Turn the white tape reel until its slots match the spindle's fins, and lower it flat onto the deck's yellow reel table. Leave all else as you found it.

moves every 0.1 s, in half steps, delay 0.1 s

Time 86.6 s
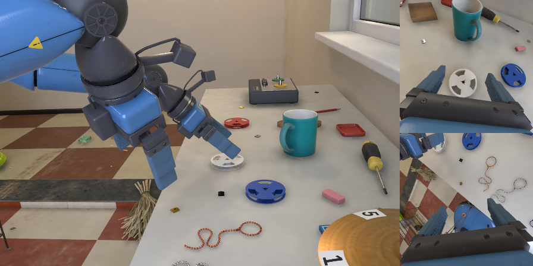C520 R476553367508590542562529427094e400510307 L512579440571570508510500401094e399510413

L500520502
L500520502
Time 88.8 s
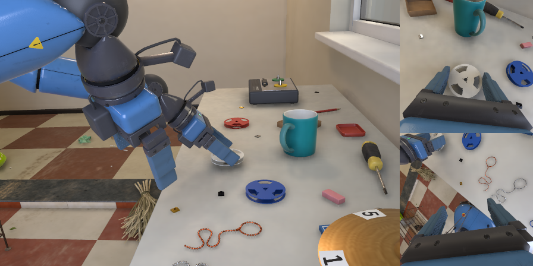C520 R476553367508590542562529427094e400510307 L512583441572569508510500401075e400510413

L474416501500520500500
L464414500500528500500
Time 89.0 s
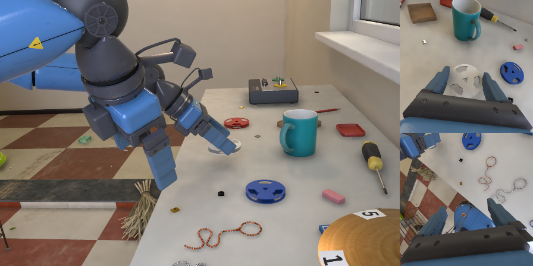C520 R476553367508590542562529427094e400510307 L510575441572570504506500400075e396511412

L458422500500534500500
L454436500500534500500
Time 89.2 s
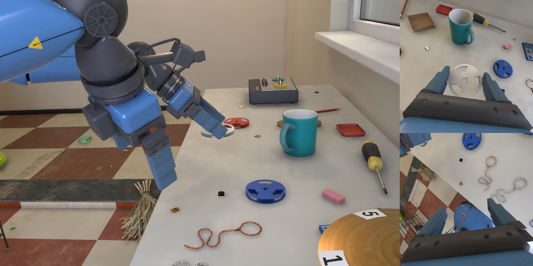C520 R476553367508590542562529427094e400510307 L505563441571570495493500400075e390511411

L454454500500534500500
L456468500498534500500
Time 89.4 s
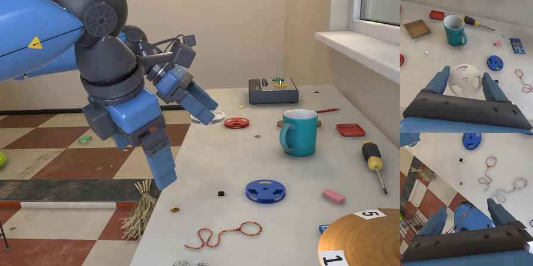C520 R476553367508590542562529427094e400510307 L501558441571570488483500401075e389511411

L460482502498530500500
L466492500500526500500
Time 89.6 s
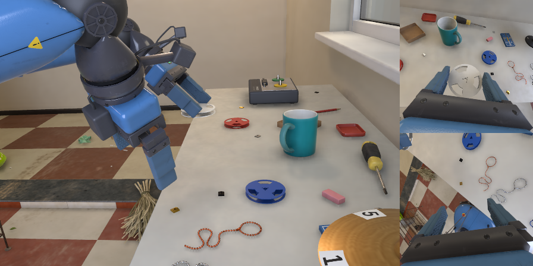C520 R476553367508590542562529427094e400510307 L495554441568570477468500405075e388511411

L476498499500518500500
L486500501500512500500
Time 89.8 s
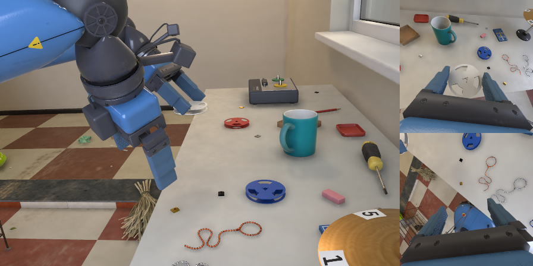C520 R476553367508590542562529427094e400510307 L491553441566570471460500408075e388511411

hold
L498500500
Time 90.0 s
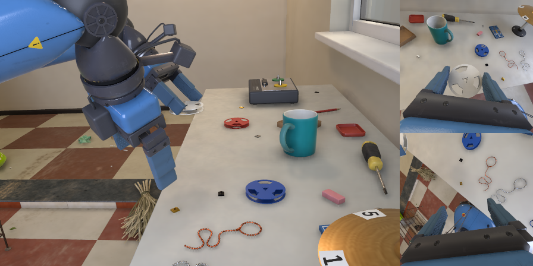C520 R476553367508590542562529427094e400510307 L490554441565570469457500410075e388511411

hold
hold
hold
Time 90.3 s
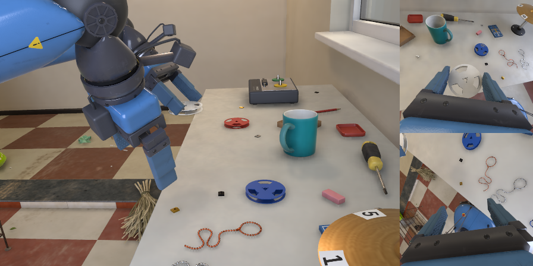C520 R476553367508590542562529427094e400510307 L490554441565570469457500410075e388511411

B501504500
B504510500
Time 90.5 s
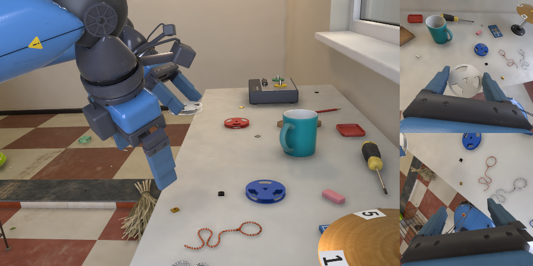C520 R476553367508590542562529427094e400510307 L490554441565570469457500410075e388511411

B508518500
B510525500
